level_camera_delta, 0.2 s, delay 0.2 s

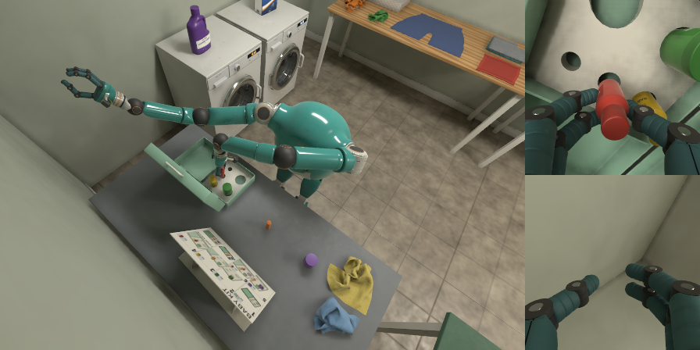R -664 611 746, -65 -74 -20, 66 -67 34, 28, tips 0 -23 145, 12 22 147, -12 21 147. L -166 1087 664, -11 99 -4, -17 -6 -98, 18, tips 0 18 145, 12 -22 147, -12 -12 145. Base. Camera 1967, 4 86 51, 100 -5 0

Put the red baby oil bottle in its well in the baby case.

R500500500500500500501t500500500i500500500m500500500 L499502501494500490485t500486494i500517494m500505498 B500500500
